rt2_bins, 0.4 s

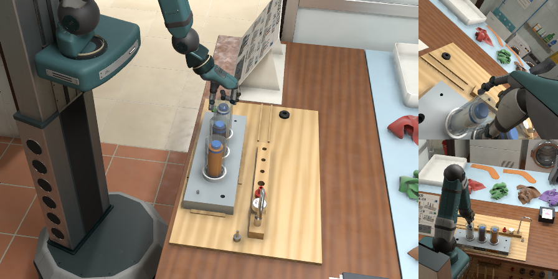R 466 107 175, 0 0 -100, 98 22 0, 31, tips -6 14 124, 38 75 126, 6 44 69. Base. Camera 923 -1009 1096, -31 68 -66, 90 43 3

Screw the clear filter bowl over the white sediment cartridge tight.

0 128 128 128 128 128 128 232 140 138 129 121 116 126 128 128 128 128 128 128
